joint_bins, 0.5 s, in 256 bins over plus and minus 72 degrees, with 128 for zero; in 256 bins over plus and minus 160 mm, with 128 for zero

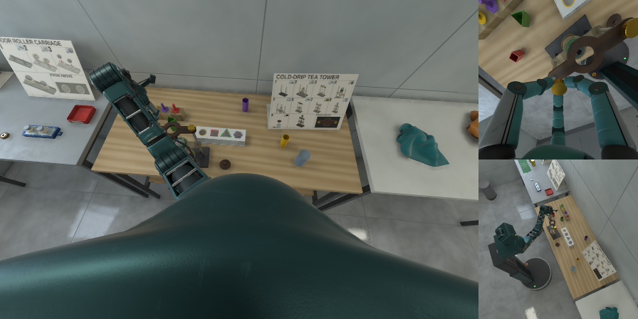R joints -44 46 82 -11 -89 -166, 504 375 335, 0 0 -100, -90 -44 0, 22, tips 0 -18 152, 17 10 153, -17 10 152. Torso joints 770. Base. Camera 91 4 883, 43 2 -90, 6 -100 0

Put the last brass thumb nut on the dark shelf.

125 125 119 126 139 132 12 128 128 128 128 128 128 128 128 128 128 128 128 128
